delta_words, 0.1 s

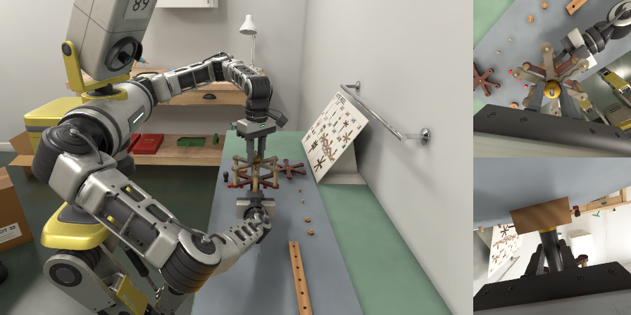R 58 542 831, 3 14 99, -100 0 3, 29. L 58 408 832, 0 100 0, -80 0 -60, 29. Base. Camera 1386, 0 44 90, 100 0 0

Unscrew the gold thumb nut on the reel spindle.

R tipaway 0 close 29 L right 0 close 29 B500500500
